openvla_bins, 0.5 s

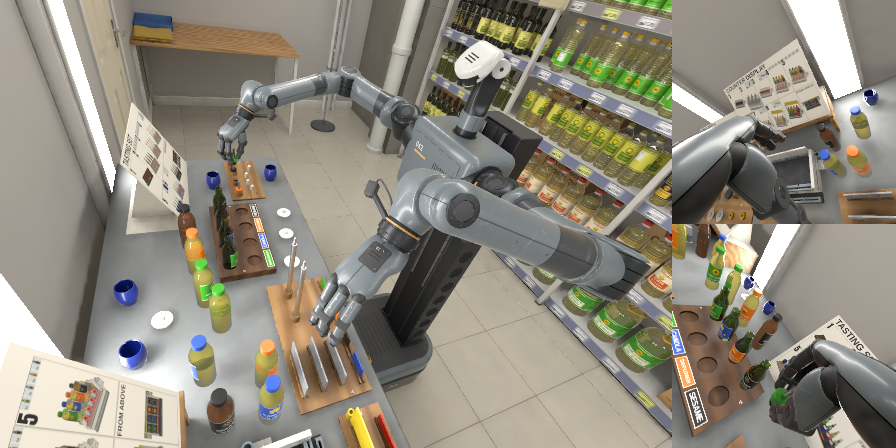R -350 -230 1111, -17 74 65, -61 43 -66, 16, tips 17 29 123, 25 62 125, 6 62 124, -14 43 56. L 15 133 539, -17 75 64, 68 -38 63, 96, tips 17 13 122, 29 -106 123, 6 -107 125, -18 -107 121. Base. Camera 815, 17 -75 -64

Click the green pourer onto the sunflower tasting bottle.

148 170 47 128 128 128 5 128 128 128 128 128 128 128 128 128 128 128 128 128 128 128 128 128 128 255 128 128 128 128 128 128 128 128 128 128 128 128 128 128 128
